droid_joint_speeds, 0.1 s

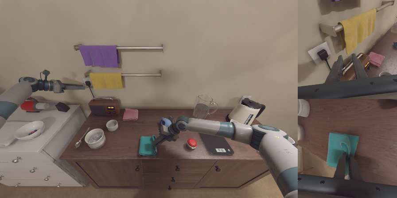R joints 65 40 -90 108 82 -48 62, 533 -44 144, 0 58 -82, 0 -82 -58, 10. L joints 70 57 -53 53 125 -61 -64, 817 512 438, 66 -62 -42, -68 -73 0, 30. Torso joints 751. Base. Head 0 35. Camera 144 2 802, 82 0 -58, 0 -100 0

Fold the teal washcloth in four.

[0.02, -0.06, 0.00, 0.00, -0.04, -0.02, 0.08, 0.94, 0.00, 0.00, 0.00, 0.00, 0.00, 0.00, 0.00, 0.77, 0.000, 0.000, 0.000, 0.00, 0.00, 0.00]
